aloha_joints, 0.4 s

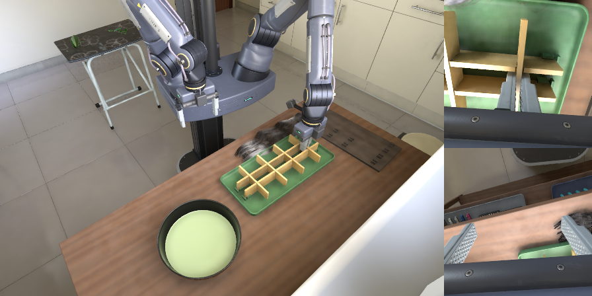R joints -17 4 -8 137 -27 46 30, 279 -200 163, 0 0 -100, 0 100 0, 110. L joints -18 51 -10 97 -20 38 37, 482 107 42, 0 0 -100, -15 99 0, 5. Torso joints 512. Base. Camera 946 -443 748, -62 30 -72, 47 88 -4
[-0.320, 0.890, -0.174, 1.694, -0.344, 0.668, 0.638, 0.05, -0.300, 0.066, -0.136, 2.387, -0.474, 0.808, 0.515, 1.00, 0.512, 0.000, 0.000, 0.000]

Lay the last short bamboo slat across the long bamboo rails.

[-0.311, 0.900, -0.172, 1.691, -0.347, 0.658, 0.628, 0.24, -0.300, 0.067, -0.136, 2.385, -0.473, 0.808, 0.514, 1.00, 0.512, 0.000, 0.000, 0.000]
